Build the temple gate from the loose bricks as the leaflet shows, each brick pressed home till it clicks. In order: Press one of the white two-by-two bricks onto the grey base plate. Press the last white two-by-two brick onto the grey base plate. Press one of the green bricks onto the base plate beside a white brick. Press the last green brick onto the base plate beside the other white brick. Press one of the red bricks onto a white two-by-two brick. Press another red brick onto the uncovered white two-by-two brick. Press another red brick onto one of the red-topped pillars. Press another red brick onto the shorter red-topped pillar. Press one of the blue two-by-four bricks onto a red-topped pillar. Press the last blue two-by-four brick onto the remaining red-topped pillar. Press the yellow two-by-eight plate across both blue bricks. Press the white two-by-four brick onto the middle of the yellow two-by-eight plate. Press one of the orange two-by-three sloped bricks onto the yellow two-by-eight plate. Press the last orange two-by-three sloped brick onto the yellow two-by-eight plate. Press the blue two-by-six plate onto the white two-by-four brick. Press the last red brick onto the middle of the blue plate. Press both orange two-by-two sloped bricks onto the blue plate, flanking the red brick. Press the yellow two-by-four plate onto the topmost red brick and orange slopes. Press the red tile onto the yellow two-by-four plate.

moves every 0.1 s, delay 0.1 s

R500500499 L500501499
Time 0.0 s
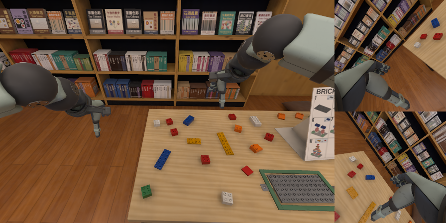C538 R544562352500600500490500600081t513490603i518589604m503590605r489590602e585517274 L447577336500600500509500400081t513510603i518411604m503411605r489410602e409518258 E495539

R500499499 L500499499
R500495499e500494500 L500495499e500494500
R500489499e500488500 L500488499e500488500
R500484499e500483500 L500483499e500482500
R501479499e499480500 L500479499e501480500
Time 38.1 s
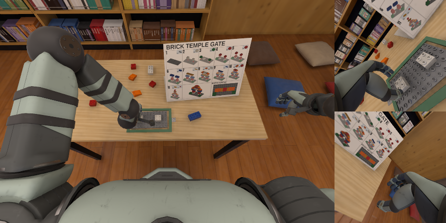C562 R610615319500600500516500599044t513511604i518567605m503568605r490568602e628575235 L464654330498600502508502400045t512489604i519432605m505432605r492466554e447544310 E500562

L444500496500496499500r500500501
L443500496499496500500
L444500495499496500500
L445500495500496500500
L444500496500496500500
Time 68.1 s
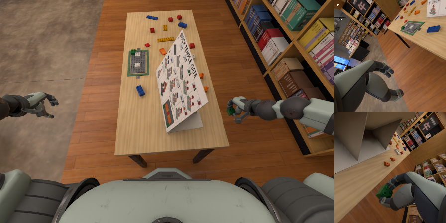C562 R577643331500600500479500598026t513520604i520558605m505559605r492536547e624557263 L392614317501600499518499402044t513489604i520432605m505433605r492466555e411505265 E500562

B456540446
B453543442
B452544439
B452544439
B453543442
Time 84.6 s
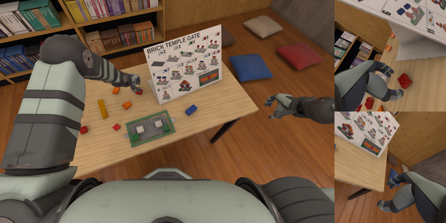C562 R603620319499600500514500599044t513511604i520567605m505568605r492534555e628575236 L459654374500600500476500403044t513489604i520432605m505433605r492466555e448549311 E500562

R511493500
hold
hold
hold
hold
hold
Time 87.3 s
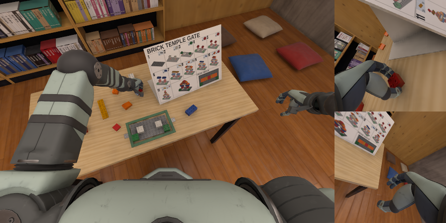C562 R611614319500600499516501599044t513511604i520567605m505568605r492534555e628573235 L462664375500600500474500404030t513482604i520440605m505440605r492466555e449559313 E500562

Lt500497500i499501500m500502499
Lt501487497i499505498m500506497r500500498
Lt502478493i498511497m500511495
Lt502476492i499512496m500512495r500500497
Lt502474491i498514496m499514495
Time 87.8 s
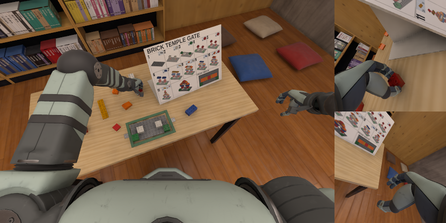C562 R611614319500600499516501599044t513511604i520567605m505568605r492534555e628573235 L462664375500600500474500404026t513481604i520442605m505442605r492466554e449559313 E500562

Lm499514495r500500498
Lr500500498
Lr500500498
L499495498
L500486496r500500498
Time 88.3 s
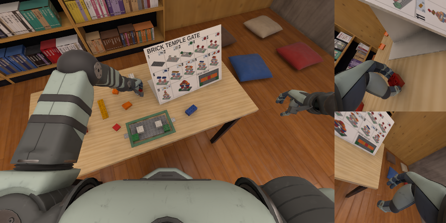C562 R611614319500600499516501599044t513511604i520567605m505568605r492534555e628573235 L462664375500600500474500404026t513481604i519442605m505442605r492466551e449559313 E500562

L501479486500498500500
L503478469500493500500
L504482455500488500500r500499498
L505489447500484500500
L505494445500482500500
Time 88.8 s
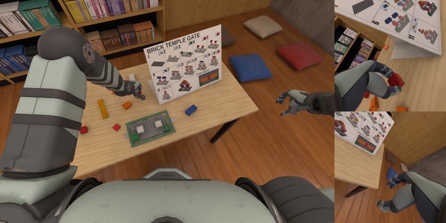C562 R611614319500600499516501599044t513511604i520567605m505568605r492534555e628573236 L463654361500600500486500401026t513480604i519442605m505442605r492465548e452544310 E500562

L505496445499481500500
L504496445499481500500r500499499
L504496444500481500500e525495493
L504497446500482501500e517504498
L504499449500484501500e511514503
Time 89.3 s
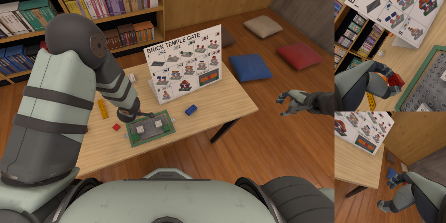C562 R611614319500600499516501599044t513511604i520567605m505568605r492534555e628573236 L466651331500600500521500402026t513480604i519442605m505442605r492464547e462536306 E500562

L503503459500488500500e507521506
L502509474500493500500e504524507
L501510487e500519506
Le499510503
L499502498
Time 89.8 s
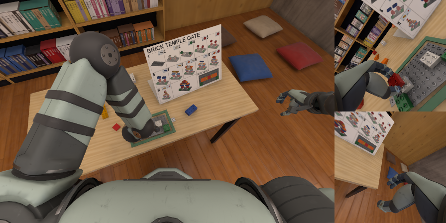C562 R611614319500600499516501599044t513511604i520567605m505568605r492534555e628573236 L467653316500600499535500406026t513480604i519442605m505442605r492464547e465545308 E500562

hold
hold
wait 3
L501507500501503500500t502472490i499515496m500515495
L504512500501506500500t502471489m500515494
L504510500500505500500e499510502
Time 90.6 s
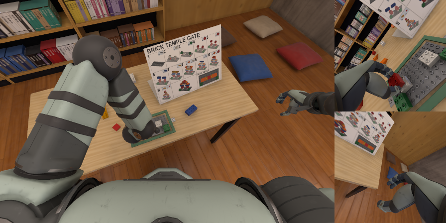C562 R611614319500600499516501599044t513511604i520567605m505568605r492534555e628573236 L468655316499600500532500405026t512480604i520442605m505442606r492464547e466547309 E500562

L502506500e493507503
L499503501e490505503
L497502501e489504503
L496502499e493504502
L497502496
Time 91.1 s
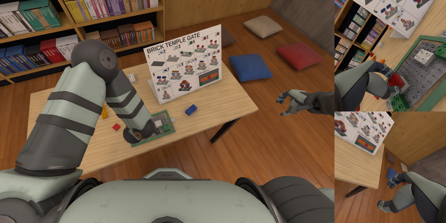C562 R611614319500600499516501599044t513511604i520567605m505568605r492534555e628573236 L468657316499600500530500404026t512481604i520443605m506442605r492464547e462550310 E500562

L499502495
L502502496
L502502499
L502502501
L500502502
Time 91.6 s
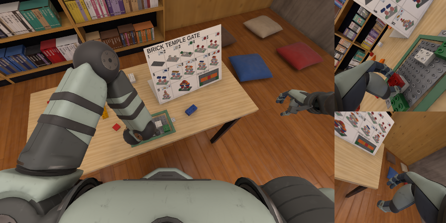C562 R611614319500600499516501599044t513511604i520567605m505568605r492534555e628573236 L468657315499600500530500405026t512480604i520442605m506442605r492464547e463551310 E500562

L498502501
L497502500
L497503498
L498504498t504471489
L499505499
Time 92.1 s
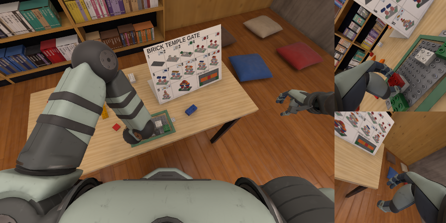C562 R611614319500600499516501599044t513511604i520567605m505568605r492534555e628573236 L468657316500600500530500404026t512480604i520442605m506442605r492464547e462551310 E500562

L500506499
L500508499
L499509499
L499508498
L499509498
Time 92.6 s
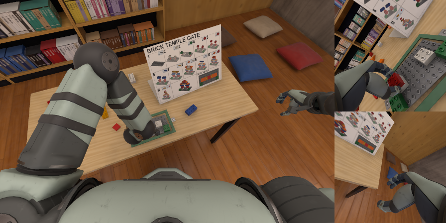C561 R611614319500600499516501599044t513511604i520567605m505568605r492534555e628573236 L468658316499600500529500404026t513481604i520443605m506443605r492464547e463552311 E500562

L499510498
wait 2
L499507498
L500505498
L500505498
hold
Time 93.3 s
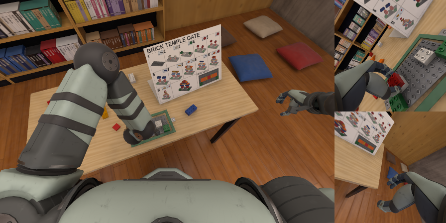C561 R611614319500600499516501599044t513511604i520567605m505568605r492534555e628573236 L468658316499600500529500404026t513481604i520443605m506443605r492464547e463552311 E500562

hold
L499504498t501485496i499508498m499508497
L499502498t500501500i500501500m500501500
Li500499500m500499500
L500501498
Lt500499500i500499500m500499500
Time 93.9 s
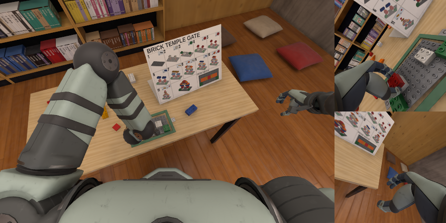C562 R611614319500600499516501599044t513511604i520567605m505568605r492534555e628573236 L468658316499600500530500404029t512483604i520441605m505441605r492464547e463552310 E500562

L499498499t500501500i500499500m500499500
L496490500t500504500i500495500m500495500
L490483502t500508500i500492500m500492500r500501504
L474483507500499500500t500506500r500501505
L459488512500498500500t500503500r500500506
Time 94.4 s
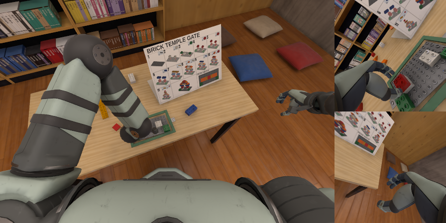C562 R611614319500600499516501599044t513511604i520567605m505568605r492534555e628573236 L465653317499600500530500404041t512488604i520435606m506435605r492465548e460548310 E500562

L451495514500497499500r500501505
L448499514500495499500t500499500r500501504e430490490
L447501515500494500500
L447501515500495500500
L448501515500495500500
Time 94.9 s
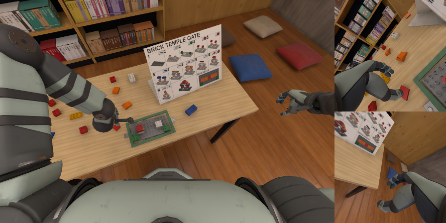C562 R611614319500600499516501599044t513511604i520567605m505568605r492534555e628573236 L439651325500600500537500407044t512489604i520433605m506433605r492466555e428540306 E500562

L448501515500495500500
L448502515500495500500
L449502515500495500500
L448501515500494500500
L448500515500494500500
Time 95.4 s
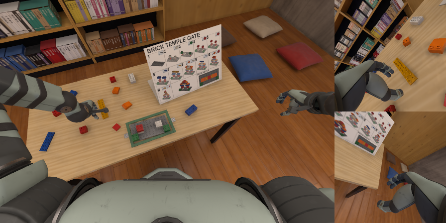C562 R611614319500600499516501599044t513511604i520567605m505568605r492534555e628573236 L411651334500600500546500411044t512489604i520433605m506433605r492466555e406538294 E500562

L448501514500495500500e481506485
L448501515500495500500e484507488
L448501515500494500500e488510493
L448501515500494500500e491512496
L448502515501494500500e492515498
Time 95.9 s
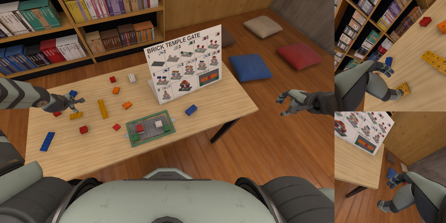C562 R611614319500600499516501599044t513511604i520567605m505568605r492534555e628573236 L383651343500600499555499417044t512489604i520433605m506433605r492466555e397541287 E500562

L448501515501494501500e494517500
L448500516500495501500
L449501516500495500500
L450501515501495500500
L453503513501496500500
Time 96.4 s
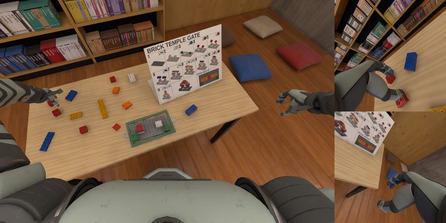C562 R611614319500600499516501599044t513511604i520567605m505568605r492534555e628573236 L355651351501600499563499423044t512489604i520433605m506433605r492466555e394552288 E500562

L465505510
L478507507
L490505504
hold
hold
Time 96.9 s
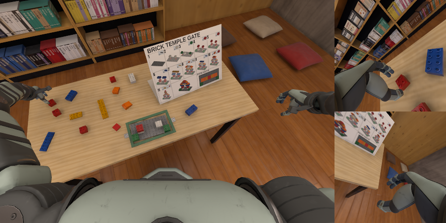C562 R611614319500600499516501599044t513511604i520567605m505568605r492534555e628573236 L342654355501600500565499424044t512489604i520433605m506433605r492466555e394567289 E500562

R500501499 L500500499
hold
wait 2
L498507501500499501500
L496514502500498501500
L497519502500498501500
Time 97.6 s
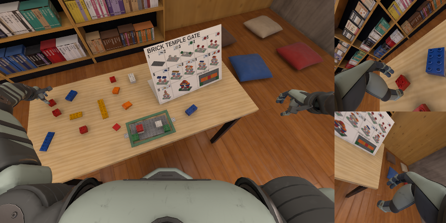C562 R611614319500600499516501599044t513511604i520567605m505568605r492534555e628573236 L341656356500600500566500425044t512489604i520433605m506433605r492466555e395568290 E500562

L498520502
L499516501
L499512500
L500506499
hold
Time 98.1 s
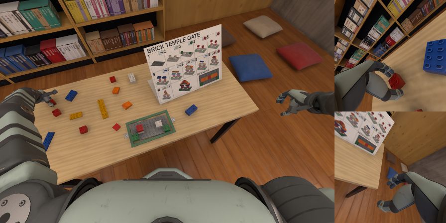C562 R611614319500600499516501599044t513511604i520567605m505568605r492534555e628573236 L340664357500600500567500426044t512489604i520433605m506433605r492466555e398581290 E500562

hold
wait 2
Lt500496500i499504500m500503500
Lt500493500i499507500m500507500
Lt500490500i500510500m500510500
Lt500489500i500511500m500511500
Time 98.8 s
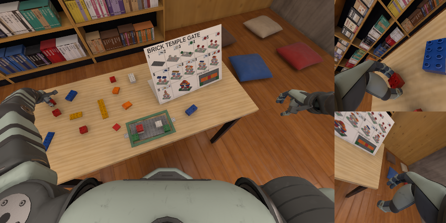C562 R611614319500600499516501599044t513511604i520567605m505568605r492534555e628573236 L341664357499600500567500426035t512485604i520437606m505437605r492466555e398582290 E500562

Lt500498500i500502500m500501500
Lt501489497i499504498m500504498r500500499
Lt502479494i499508497m499507496r500500497
Lt503475492i499511497m499511496
Lt502477493i499512497
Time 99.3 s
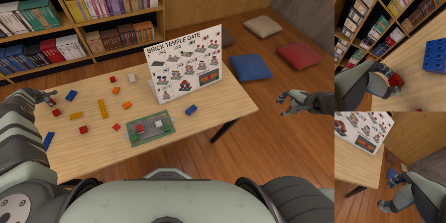C562 R611614319500600499516501599044t513511604i520567605m505568605r492534555e628573236 L341664357500600500567500426027t513480604i520441605m505441605r492466553e398582290 E500562

Lt502476492i498514496m500512496r500500498
Lr500500498
Lr500500498
hold
Lm499512496r500500498
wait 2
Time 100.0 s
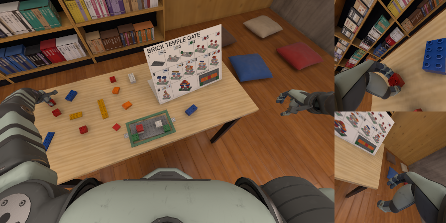C562 R611614319500600499516501599044t513511604i520567605m505568605r492534555e628573236 L341664357499600500567500426026t512480604i519441605m505441605r492466549e398582290 E500562

Lr500499498
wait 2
L503491499
L507482498r499499500
L519480495
L532484491
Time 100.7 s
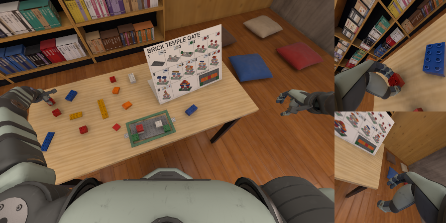C562 R611614319500600499516501599044t513511604i520567605m505568605r492534555e628573236 L342660356499600500567500426026t512480604i519441605m505441605r492465547e396574291 E500562

L542488489500502500500
L550494488500504499500
L554498488499505499500
L555499487499504500500
L555498487500504500500e506479500
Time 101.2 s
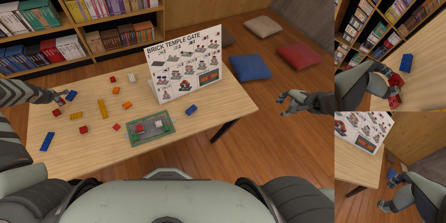C562 R611614319500600499516501599044t513511604i520567605m505568605r492534555e628573236 L364654351499600500563501423026t512480604i519441605m505441605r491464547e396552290 E500562

L555498487500505499500
L554498488500505499500
L554499488499505500500
L554498488499505500500
L554498488500505500500
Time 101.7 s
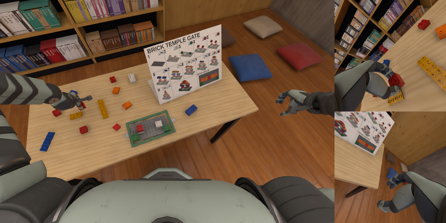C562 R611614319500600499516501599044t513511604i520567605m505568605r492534555e628573236 L394653345499600500557501418026t512480604i519442605m505441605r491464547e402543292 E500562

L554498488500505499500
L553499487500505499500
L553498487500505500500
L554498488500504500500e534500518
L554498488500504500500e536501517
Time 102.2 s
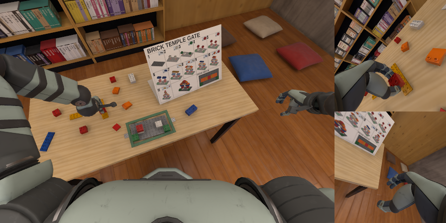C562 R611614319500600499516501599044t513511604i520567605m505568605r492534555e628573236 L423651338500600500549501413026t512480604i519442605m505441605r491464547e415540300 E500562

L553498488500505500500
L553498488500505500500
L553498488500505500500
L553498488500505500500
L553498488500504500500
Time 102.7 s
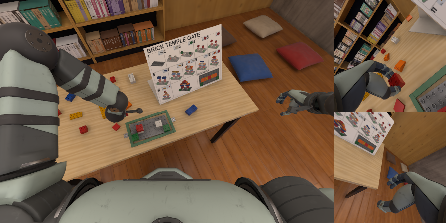C562 R611614319500600499516501599044t513511604i520567605m505568605r492534555e628573236 L452650332500600500541501409026t512480604i519442605m505441605r491464547e438541308 E500562

L554498488500504500500
L554498488500505500500
L551501488500504500500
L547505489500503500500e538511494
L536510492e528515496
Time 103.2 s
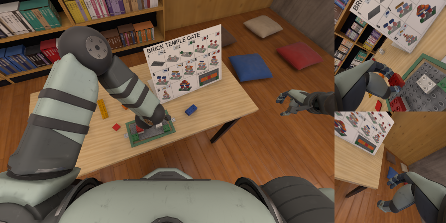C562 R611614319500600499516501599044t513511604i520567605m505568605r492534555e628573236 L480649326499600500533500406026t512480604i519442605m505441605r491464547e464543308 E500562

L520515495e515519500
L507513498e503517503
L501507499e495510504
Le494504503
L499501499
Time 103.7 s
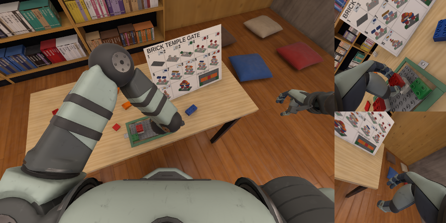C562 R611614319500600499516501599044t513511604i520567605m505568605r492534555e628573236 L491654323499600500532500405026t512480604i519442605m505441605r491464547e471551308 E500562

hold
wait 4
L498501499
hold
hold
hold
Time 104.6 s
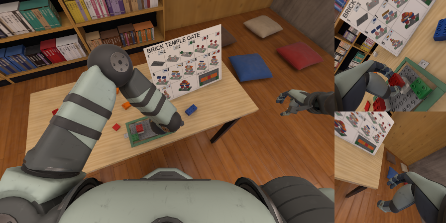C562 R611614319500600499516501599044t513511604i520567605m505568605r492534555e628573236 L491654323499600500532500405026t512480604i519442605m505441605r491464547e471552308 E500562

L499504498500501500500t502473490i499514496m500513495
L499508497501501501500t502472490i499515496
L501508498m499514495
L501505499
L498503501
L497502501
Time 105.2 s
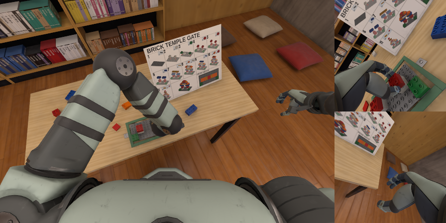C562 R611614319500600499516501599044t513511604i520567605m505568605r492534555e628573236 L491656323498600501531501405026t511480604i520442605m505441605r491464547e472554308 E500562

L496502499
L496502497
L498502496
L501502496
L502503498
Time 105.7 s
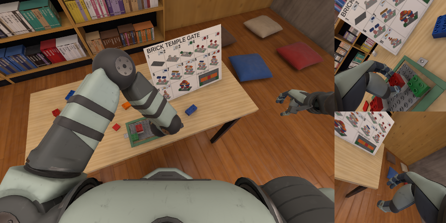C562 R611614319500600499516501599044t513511604i520567605m505568605r492534555e628573236 L490657323499600501531502405026t512480604i520442605m505441605r491464547e472554308 E500562

L501503501
L499502501
L497502501t504471489
L497502500
L497503498
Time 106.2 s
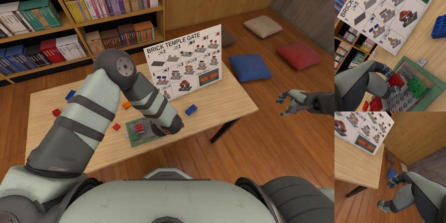C562 R611614319500600499516501599044t513511604i520567605m505568605r492534555e628573236 L491657323498600501531501405026t512480604i520442605m505442605r491464547e472554308 E500562

L498504498
L499505498
L499506498
L499508498499500500500
L500509499
